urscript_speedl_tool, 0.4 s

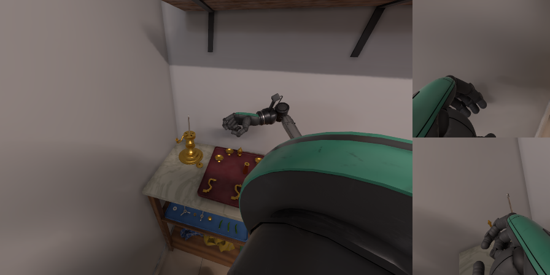R 92 300 467, -67 52 -54, -68 -13 72, 10, tips 18 29 106, 18 65 108, 6 44 74, -10 40 66, -22 39 60. L -346 615 -73, -1 100 -5, 68 -3 -73, 39, tips 15 -20 124, 21 -74 125, 4 -74 126, -12 -75 122, -28 -76 109. Base. Head -46 34. Camera 602, 1 57 82, 100 -1 0

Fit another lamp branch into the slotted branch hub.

speedl(in_tool([-0.170, -0.093, 0.101, 0.62, -0.50, -0.72]), a=5) # right
rq_move(228) # right
set_thumb([0.000, 0.000, 0.000]) # right
set_index([0.000, 0.000, 0.000]) # right
set_middle([0.000, 0.000, 0.000]) # right
set_ring([0.000, 0.000, 0.000]) # right
set_little([0.000, 0.000, 0.000]) # right
speedl(in_tool([0.000, 0.000, 0.000, 0.00, 0.00, 0.00]), a=5) # left
rq_move(152) # left
set_thumb([0.000, 0.000, 0.000]) # left
set_index([0.000, 0.000, 0.000]) # left
set_middle([0.000, 0.000, 0.000]) # left
set_ring([0.000, 0.000, 0.000]) # left
set_little([0.000, 0.000, 0.000]) # left
set_base([0.000, 0.000, 0.000])
set_head([0.00, 0.00])
